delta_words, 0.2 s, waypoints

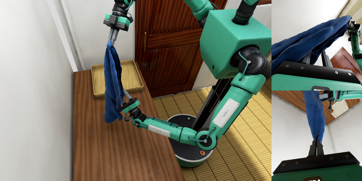R -114 418 674, -30 75 -59, 89 0 -46, 4. L -82 735 638, -57 -56 60, 75 -66 9, 34. Base. Camera 1944, 1 75 67, 100 -1 0

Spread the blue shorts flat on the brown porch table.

R up 1 tipaway 0 open 1 L right 2 down 1 near 1 close 10
